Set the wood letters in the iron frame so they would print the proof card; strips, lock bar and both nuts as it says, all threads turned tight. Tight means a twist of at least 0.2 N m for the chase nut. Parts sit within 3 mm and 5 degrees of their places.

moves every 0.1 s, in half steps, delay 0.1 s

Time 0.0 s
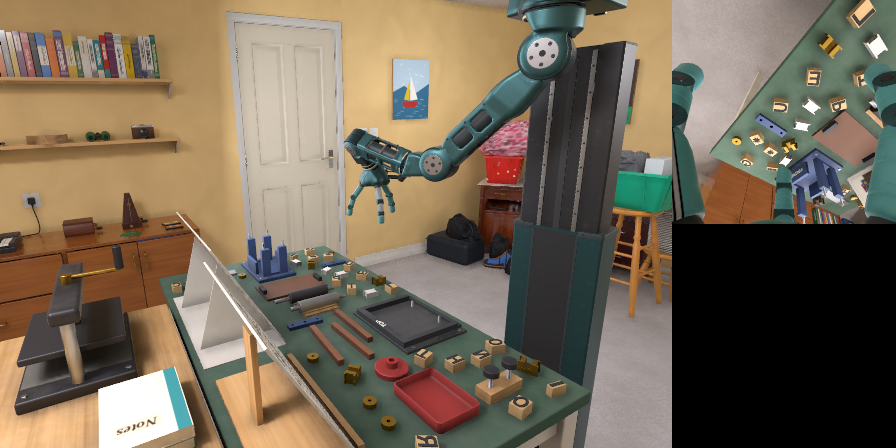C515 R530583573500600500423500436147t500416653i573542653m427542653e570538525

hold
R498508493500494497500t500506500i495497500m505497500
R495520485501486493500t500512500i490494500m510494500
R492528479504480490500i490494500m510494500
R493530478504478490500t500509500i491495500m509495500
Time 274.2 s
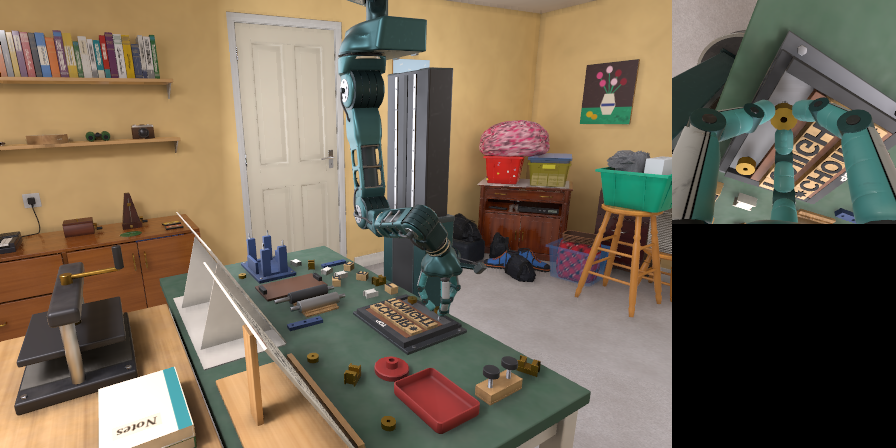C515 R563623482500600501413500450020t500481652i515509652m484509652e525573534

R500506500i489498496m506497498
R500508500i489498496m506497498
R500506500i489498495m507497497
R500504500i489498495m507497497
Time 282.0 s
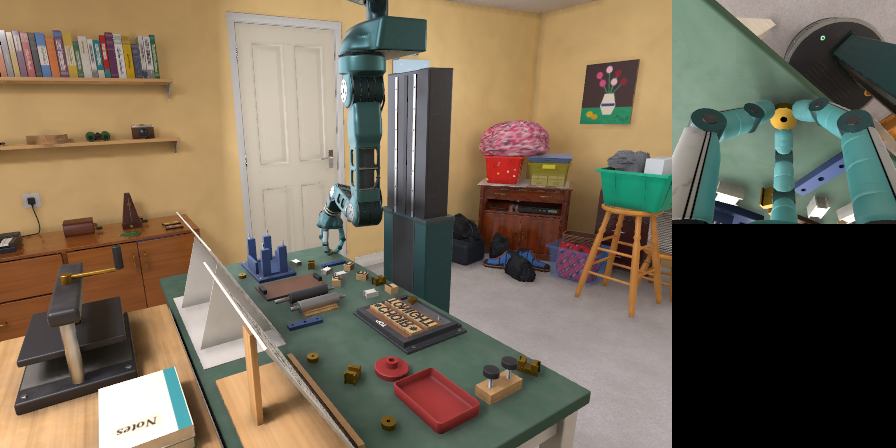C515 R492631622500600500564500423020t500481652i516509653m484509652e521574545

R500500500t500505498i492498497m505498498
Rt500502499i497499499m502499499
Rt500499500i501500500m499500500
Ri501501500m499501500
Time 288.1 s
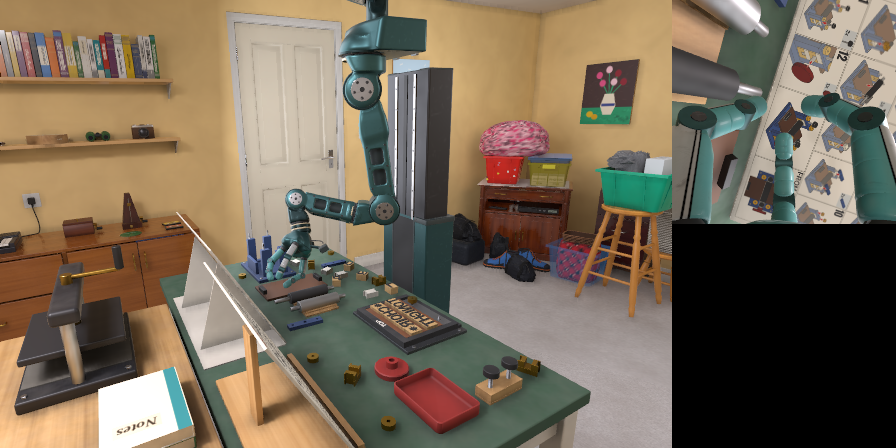C515 R460615512466563430436430468037t500473653i524514653m477514653e535573549

R521502428521442516500
R517500427522444520500
R511496424523446523500
R511494421523446526500
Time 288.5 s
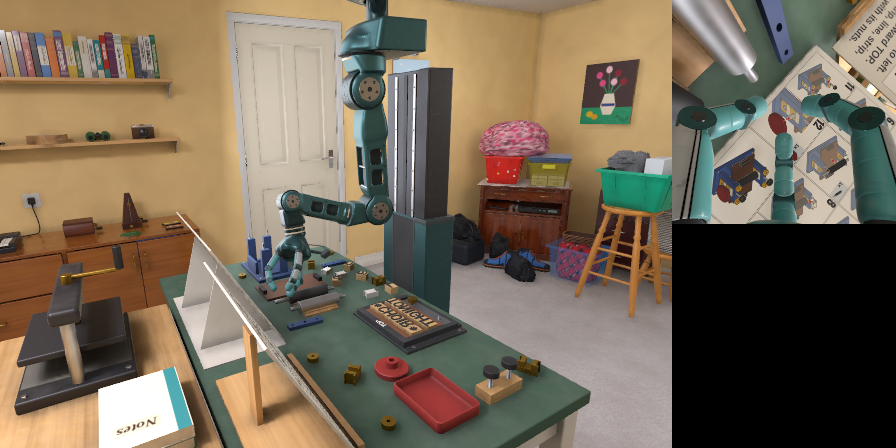C515 R464615499484570430462430439037t500473653i524514653m477514653e529574551

R511492419521446527500
R512496420521446527500
R515500423523446526500
R520502424524446524500
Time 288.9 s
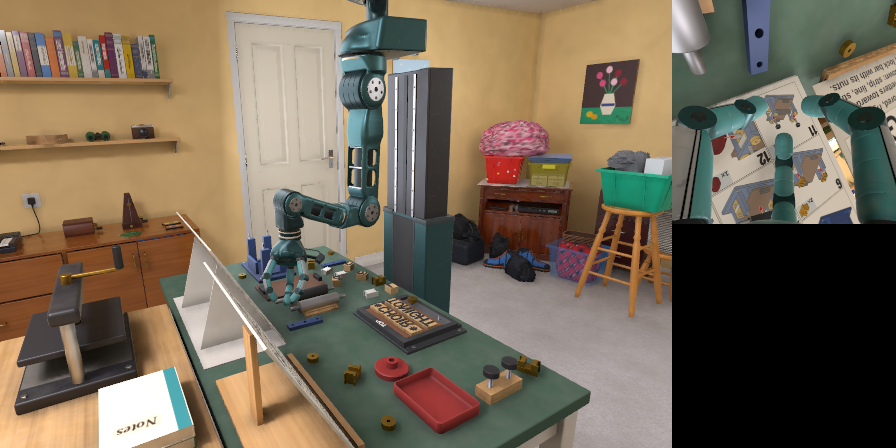C515 R467614482495579439503439421037t500473653i524514653m477514653e519574547

R525504426525448523500
R529506432528448522500
R533510436530448521500
R536512433532450518500
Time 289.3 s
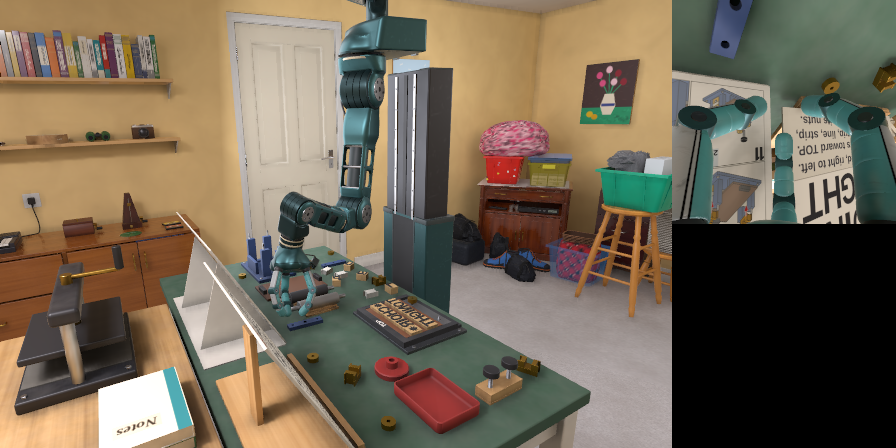C515 R474616466503591458548462421037t500473653i524514653m477514653e511572532

R538512424535452518500
R539516420541454515500
R542520422543458512500
R536514441537468509500
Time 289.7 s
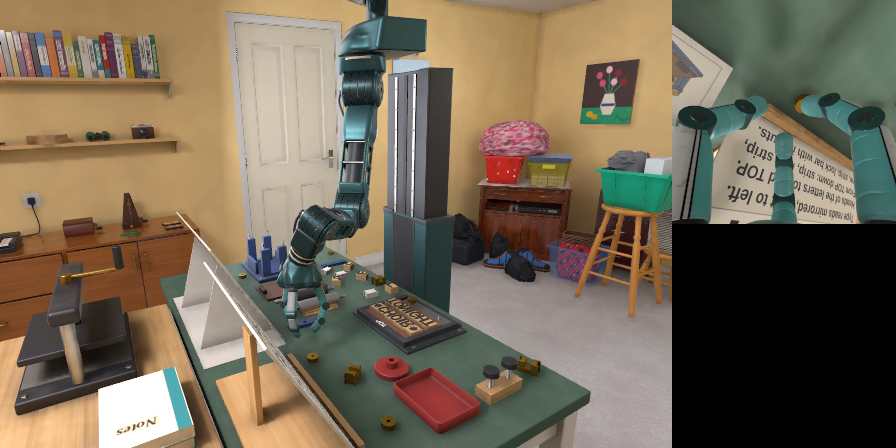C515 R481619452502599483573487433037t500473653i524514653m477514653e510568516

R528508463527480505500
R515504484514490502500
hold
hold
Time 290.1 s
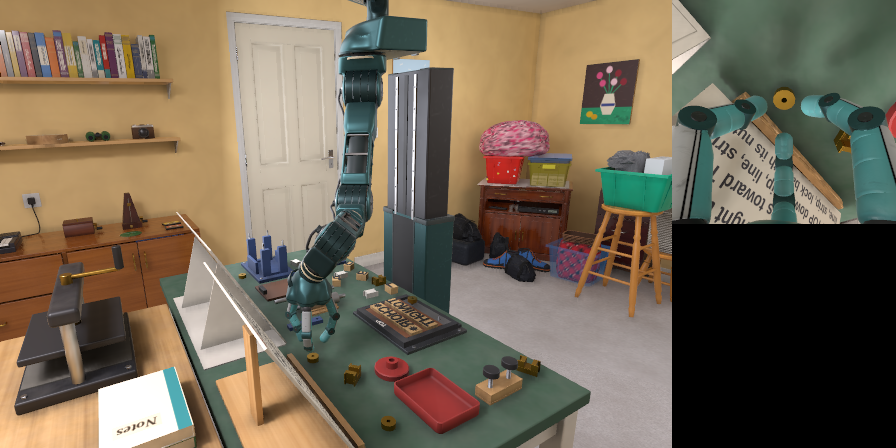C515 R485621445500600501582500443037t500473653i524514653m477514653e511559500

hold
hold
hold
R500516500
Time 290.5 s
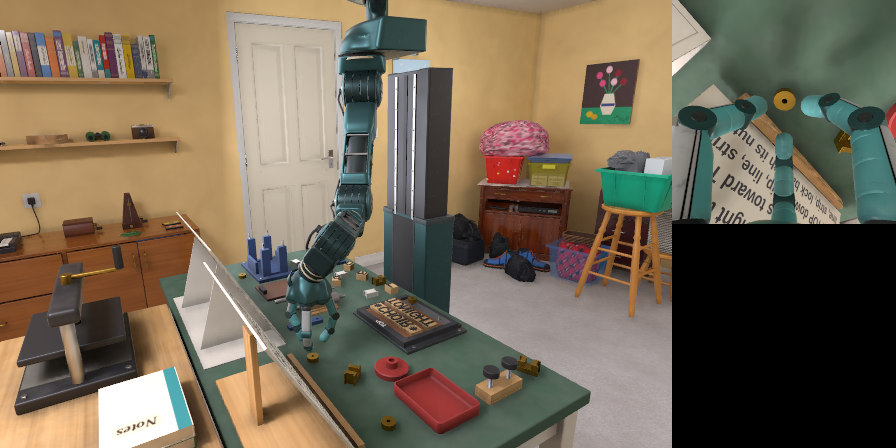C515 R485621445500600500582500442037t500473653i524514653m477514653e511559500

R500532500
R501538499
R500532497
R500526500
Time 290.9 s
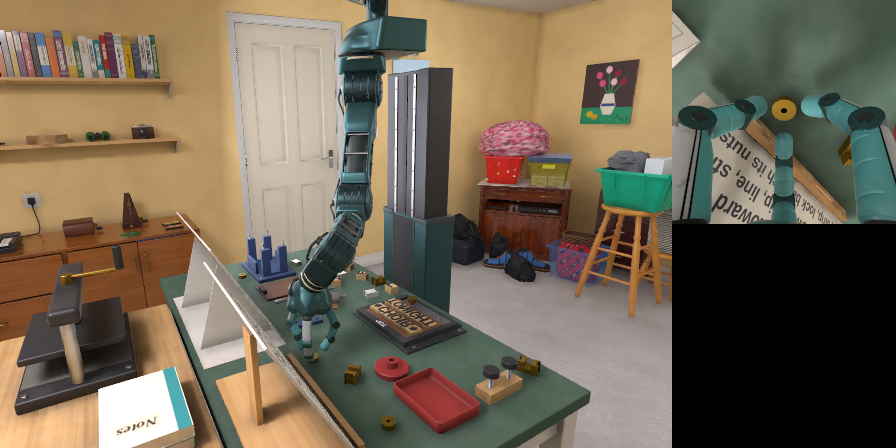C515 R485628445500600500582500442037t500473653i524514653m477514653e511558499

R500518500
R500510500
R500502500
hold
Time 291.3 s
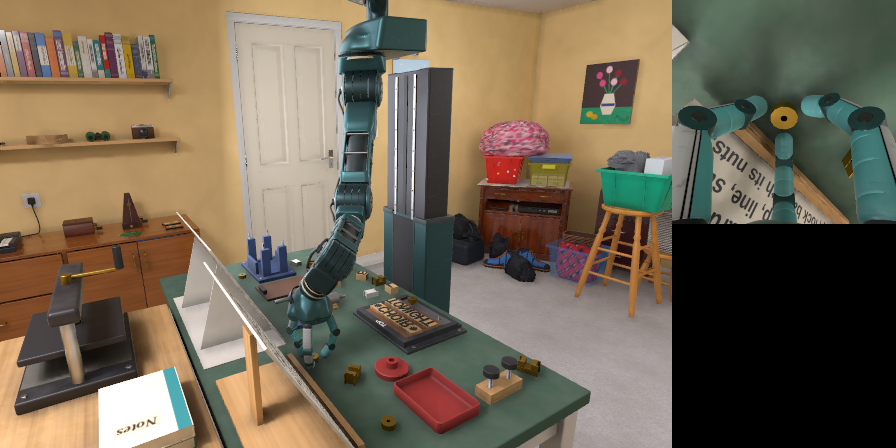C515 R485631445500600500582500442037t500473653i524514653m477514653e511557498

Rt500503500i496498500m503499500
Rt500506500i495497500m504497500
Ri495497500
Rt500506500i494497500m505497500
Rt500505500i494497500m505497500
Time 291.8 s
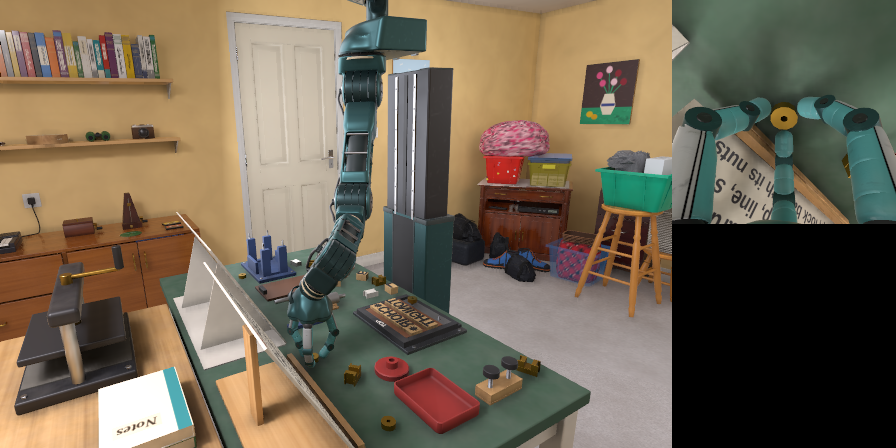C515 R485631445500600500582500442028t500478653i520511653m480512653e511558498

Rt500506500i494497499
Rt500501500i498499499m501499500
Rt500504498i494496497m505497498
Rt500507496i490494494m510495495
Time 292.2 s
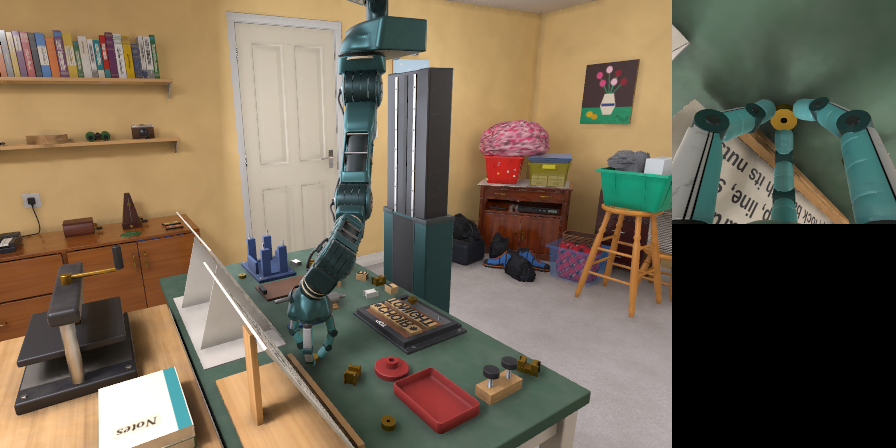C515 R485630445500600500582500442022t500481653i516510653m482510653e511558498

Rt500510495i487493493m512493493
Rt500509496
hold
hold
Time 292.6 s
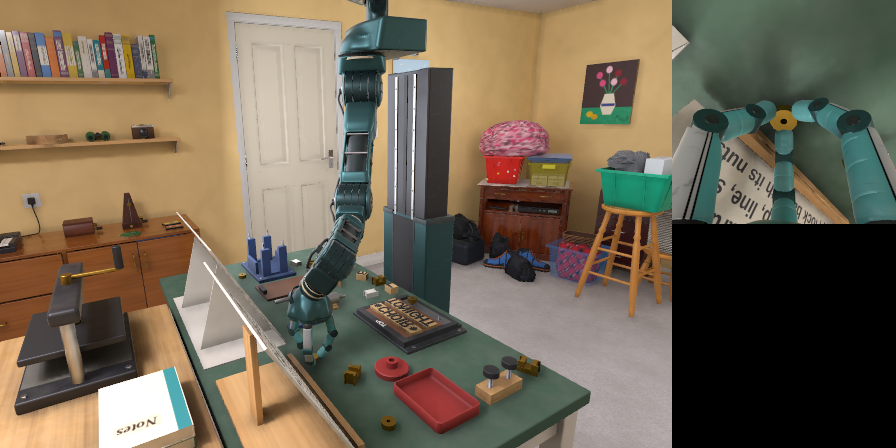C515 R485631445500600500582500442019t500483652i515509652m483510652e511558498

R500474500
R501452501500498500500
R514452505501486499500
R529466510504470498500
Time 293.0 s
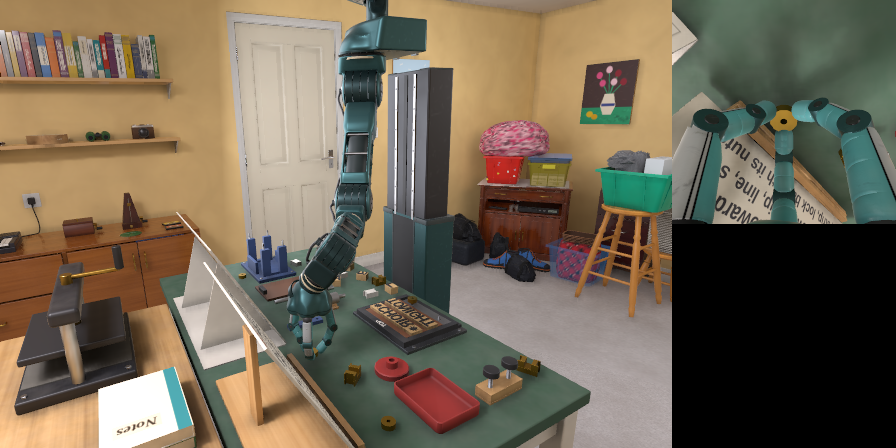C515 R486624445500600500583500444019t500483652i515509652m483510652e512559501

R552470517507454498500
R571466523507442498500
R583472531505436497500
R584480535503434497500
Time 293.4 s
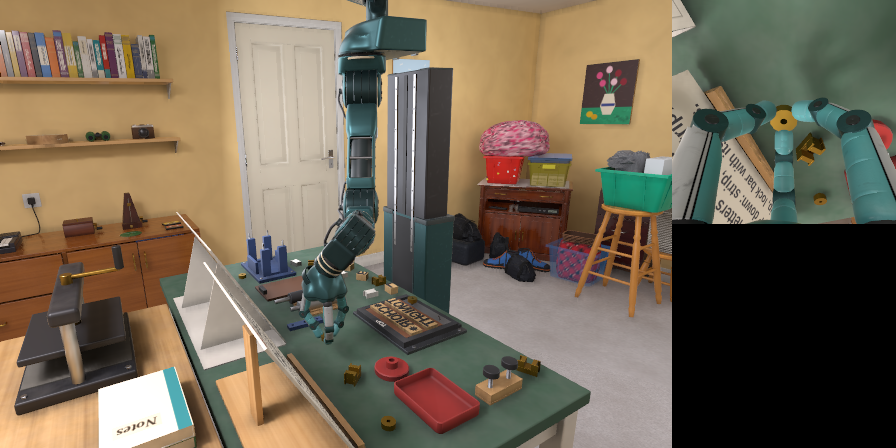C515 R498617449501600505597500476019t500483652i515509652m483510652e519565510

R586490539500434497500
R585496540500434497500i489494494
R585500540500436497500
R583500539500436497500
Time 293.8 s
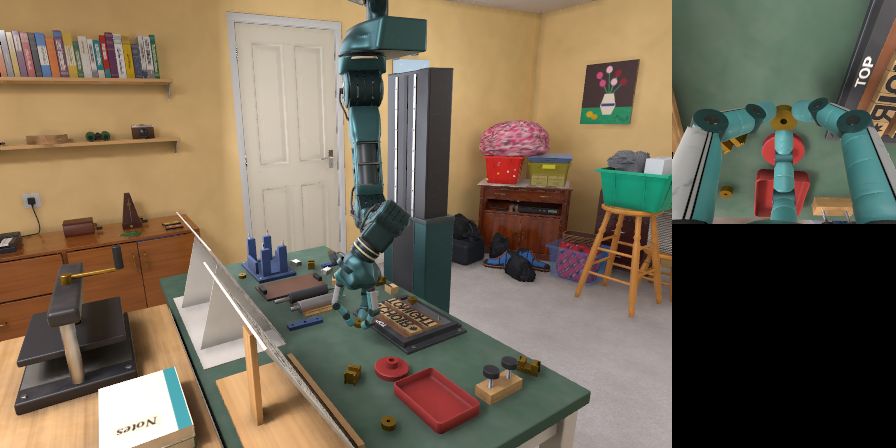C515 R516615457500600505597499524019t500483652i515509652m483510652e524571524

R583500539500436497500
R582500540499434499500
R582500543497434497500
R582502543498436496500
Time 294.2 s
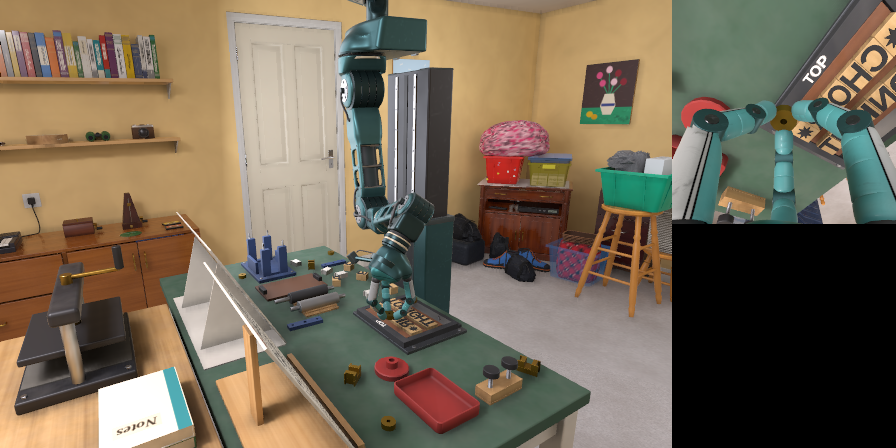C515 R533615466497600504575499566019t500483652i515509652m483510652e525573537

R579506543498436496500
R579512543498436496500i489495495
R581520545498436496500
R578528542498438496500
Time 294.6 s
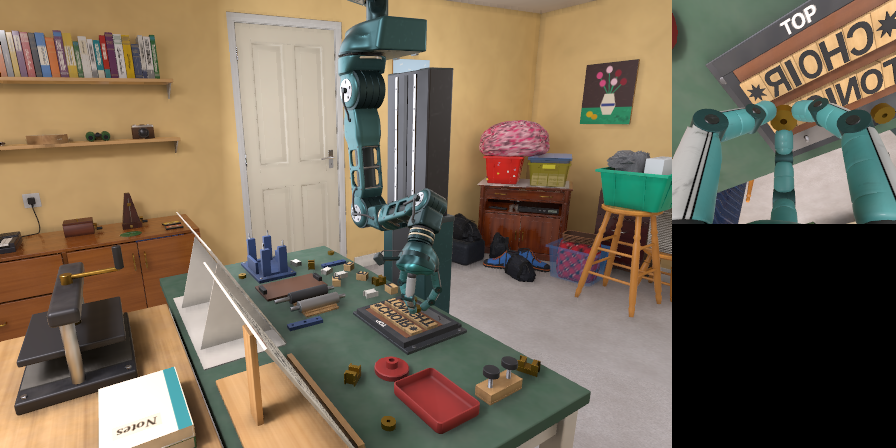C515 R551617475498600501536500593019t500483652i515509652m483510652e523574545

R563528537498448496500
R547524528498460496500
R526514515500478497500
R509506505
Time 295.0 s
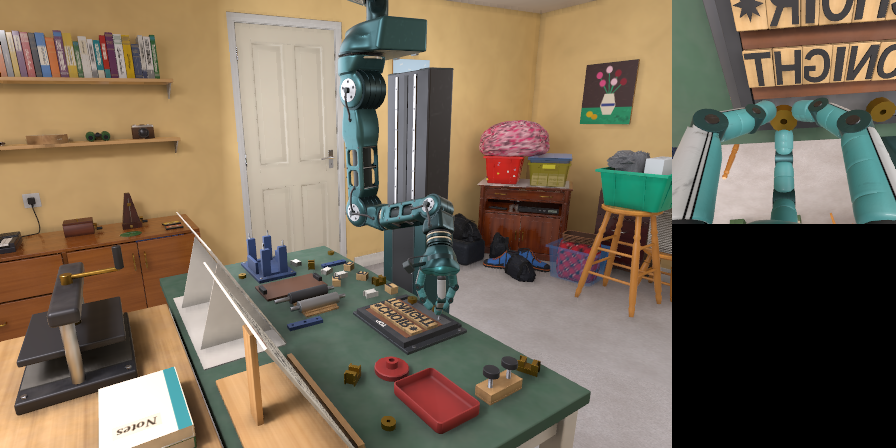C515 R563622482499600499501501600019t500483652i515509652m483510652e520574548

hold
hold
R497504497500500497500
R496508496
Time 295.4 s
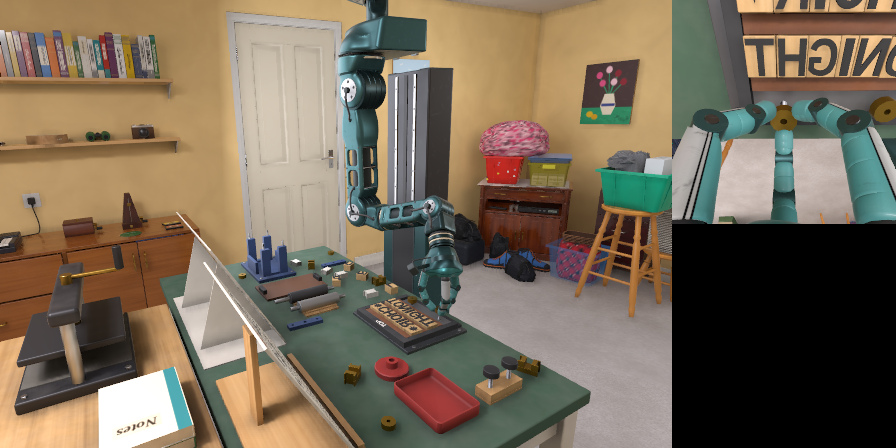C515 R563623482500600500501500600019t500483652i515509652m483510652e520574549

R497508497501500499500i489495495
R499504499i489495495
R500504500i489495495
R500504500i489495495
